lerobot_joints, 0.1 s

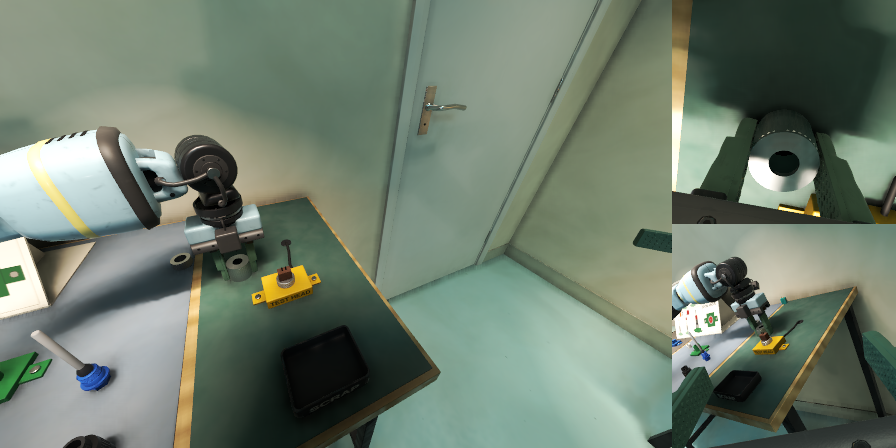R joints 40 46 50 132 -61 74 -10, 401 -335 187, 57 82 -7, 80 -57 -19, 110. L joints 142 33 -96 89 -80 91 79, 589 168 15, 0 1 -100, 39 -92 -1, 40. Torso joints 199. Base. Camera 267 -4 330, 83 -4 -56, -5 -100 0
{"right_j1.pos": 39.7, "right_j2.pos": 45.8, "right_j3.pos": 49.6, "right_j4.pos": 132.2, "right_j5.pos": -60.7, "right_j6.pos": 73.6, "right_j7.pos": -9.8, "right_grip.pos": 100, "left_j1.pos": 141.9, "left_j2.pos": 32.5, "left_j3.pos": -96.1, "left_j4.pos": 89.2, "left_j5.pos": -79.8, "left_j6.pos": 91.1, "left_j7.pos": 78.9, "left_grip.pos": 36, "t1.pos": 198.7, "forward.pos": 0.0, "left.pos": 0.0, "turn_left.pos": 0.0}

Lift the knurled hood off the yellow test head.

{"right_j1.pos": 39.7, "right_j2.pos": 45.9, "right_j3.pos": 49.6, "right_j4.pos": 132.2, "right_j5.pos": -60.7, "right_j6.pos": 73.6, "right_j7.pos": -9.8, "right_grip.pos": 100, "left_j1.pos": 141.9, "left_j2.pos": 32.5, "left_j3.pos": -96.1, "left_j4.pos": 89.2, "left_j5.pos": -79.8, "left_j6.pos": 91.1, "left_j7.pos": 78.9, "left_grip.pos": 53, "t1.pos": 198.7, "forward.pos": -0.1, "left.pos": -0.1, "turn_left.pos": 0.0}
